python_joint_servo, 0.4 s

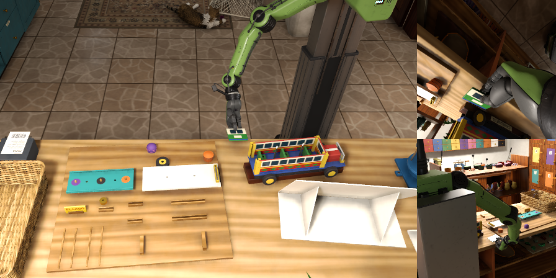R joints -34 49 52 32 -127, 264 -609 35, 100 -10 0, 0 1 -100, 0, tips 15 36 125, 24 51 126, 7 52 126, -10 42 57. Torso joints 870. Base. Camera 1353 -1057 1172, -67 21 -72, 25 97 4
arm.servo_j([-0.586, 0.858, 0.910, 0.564, -2.221])
arm.gripper.move(0.000)
arm.move_thumb(0.015, 0.036, 0.125)
arm.move_index(0.024, 0.051, 0.126)
arm.move_middle(0.007, 0.052, 0.126)
arm.move_ring(-0.010, 0.042, 0.057)
torso.move(0.870)
base.move(0.000, 0.000, 0.000)

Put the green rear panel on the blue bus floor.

arm.servo_j([-0.578, 0.849, 0.901, 0.565, -2.230])
arm.move_thumb(0.016, 0.048, 0.120)
arm.move_index(0.022, 0.045, 0.124)
arm.move_middle(0.006, 0.046, 0.123)
arm.move_ring(-0.010, 0.043, 0.056)
torso.move(0.918)
